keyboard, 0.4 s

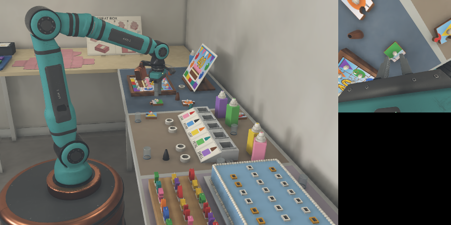R -42 648 1669, 0 100 0, -33 0 -94, 27. Base. Camera 710, 1 41 91, 100 -2 0

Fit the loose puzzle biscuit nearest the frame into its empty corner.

> a2 f24 w1
